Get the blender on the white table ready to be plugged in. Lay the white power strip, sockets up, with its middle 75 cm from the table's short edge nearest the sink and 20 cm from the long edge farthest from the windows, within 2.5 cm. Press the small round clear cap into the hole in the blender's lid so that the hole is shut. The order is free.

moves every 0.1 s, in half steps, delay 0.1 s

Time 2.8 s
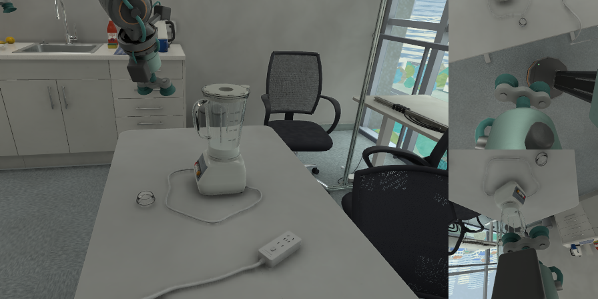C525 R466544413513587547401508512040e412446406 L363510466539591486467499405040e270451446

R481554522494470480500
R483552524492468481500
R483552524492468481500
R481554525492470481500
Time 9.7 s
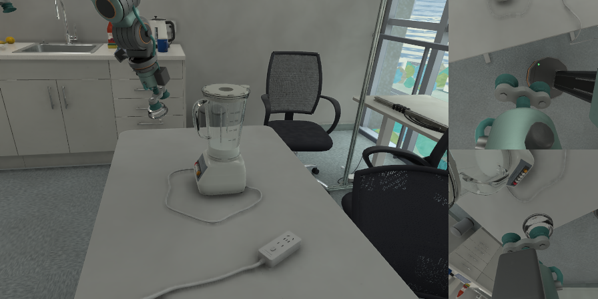C525 R460558456522591534467540414000e401455419 L363510466539591486467499405040e270451446

R539396514514506493500e495460450
R551404518511506495500
R572422523506506498500
R587442525504506502500
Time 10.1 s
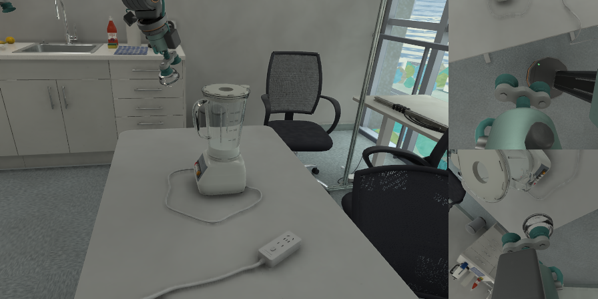C525 R471535460525589537464545418000e403445407 L362510465539591486467499405040e270451446

R603466526501508504500
R607486528496506505500
R607498528495504506500
R599500527495504506500
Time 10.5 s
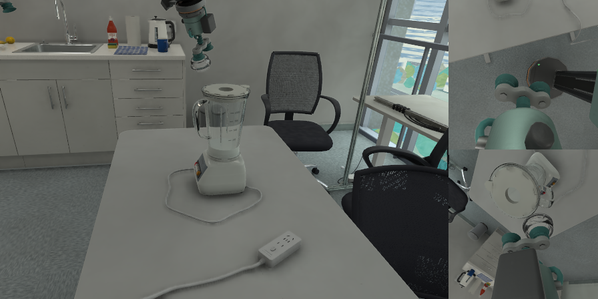C525 R491530465522592531458538418000e418448407 L363510465539591486467499405040e270451446

R578502522498504504500
R553500514500504500500
R527498508503502498500
hold
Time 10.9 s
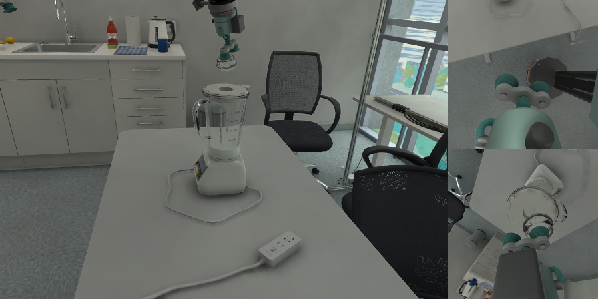C525 R506531468518595525454531417000e435457409 L363510466539591486467499405040e270451446

hold
hold
hold
hold
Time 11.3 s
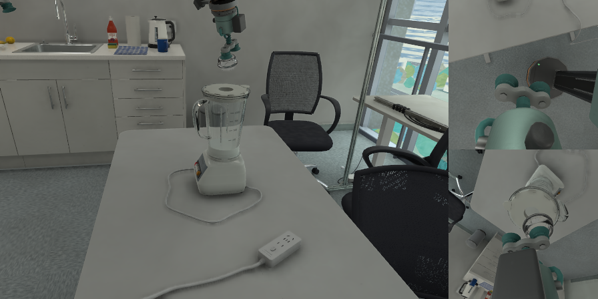C525 R506530469519595526454531417000e436458409 L363510466539591486467499405040e270451446

R502500503
R502500503
hold
hold
R501518512502500499500
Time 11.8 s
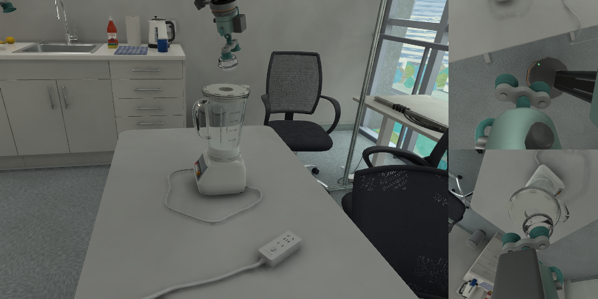C525 R506531469519595526454531417000e437458409 L363510466539591486467499405040e270451446

R501536526499500503500
R502556542497498507500
R504566548497498507500
R502562535499500506500
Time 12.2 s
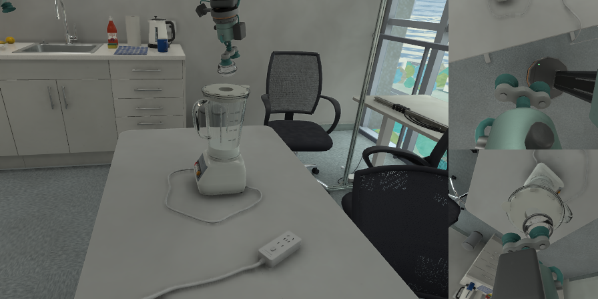C525 R506537474515596522453526416000e441464412 L362510465539591486467499405040e270451446

R498544518502500503500
R495524503
R495512496
R498512497
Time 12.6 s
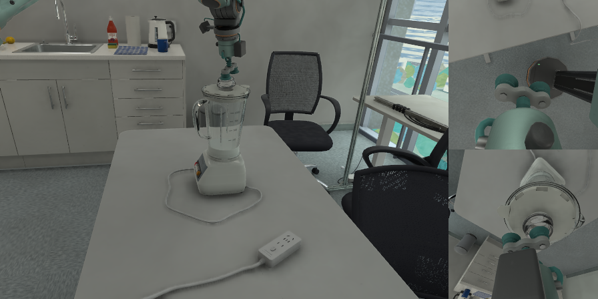C525 R506547478510598519452521415000e445472416 L363510466539591486467499405040e270451446

R501516502507500495500
R506522508
R507528510507500495500
R510538510509500496500
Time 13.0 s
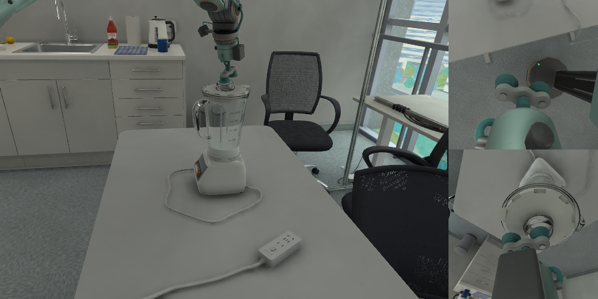C525 R506550478511598519452521415000e445473417 L362510465539591486467499405040e270451446

R510546510511500495500
R509558506
R509566506
R509560503
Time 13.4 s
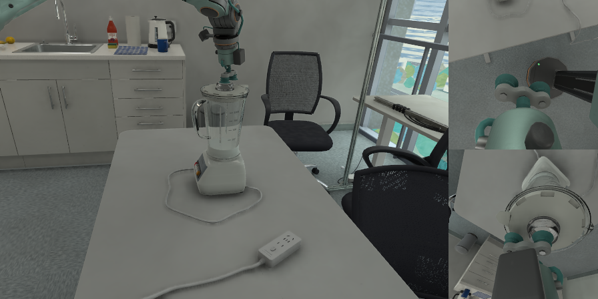C525 R506553480512597520453523415000e447477418 L362510465539591486467500405040e270451446

R507552500
R507538500
R507524500508502497500
R507510500506502498500
